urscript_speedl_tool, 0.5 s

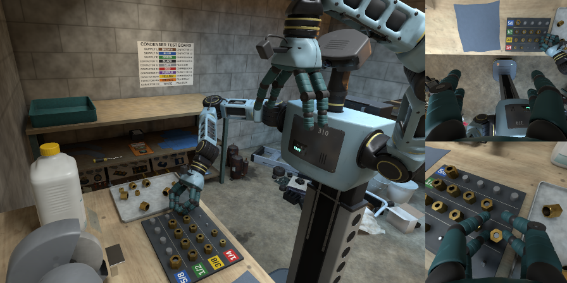R -87 539 704, -39 70 -60, -84 0 55, 17, tips 19 -17 131, 19 16 131, -19 17 131, -19 -17 131. L 152 128 478, 0 100 0, -52 0 86, 112, tips 19 66 131, 19 -66 131, -19 -66 131, -19 66 131. Base. Camera 581, 2 38 92, 100 -5 0

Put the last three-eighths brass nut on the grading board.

speedl(in_tool([0.046, 0.048, -0.035, 0.02, -0.02, -0.03]), a=5) # right
rq_move(184) # right
set_thumb([0.000, -0.014, -0.001]) # right
set_index([0.000, 0.013, -0.001]) # right
set_middle([0.000, 0.024, 0.003]) # right
set_ring([0.000, -0.024, 0.001]) # right
speedl(in_tool([0.000, 0.000, 0.000, 0.00, 0.00, 0.00]), a=5) # left
rq_move(0) # left
set_thumb([0.000, 0.000, 0.000]) # left
set_index([0.000, 0.000, 0.000]) # left
set_middle([0.000, 0.000, 0.000]) # left
set_ring([0.000, 0.000, 0.000]) # left
set_base([0.000, 0.000, 0.000])
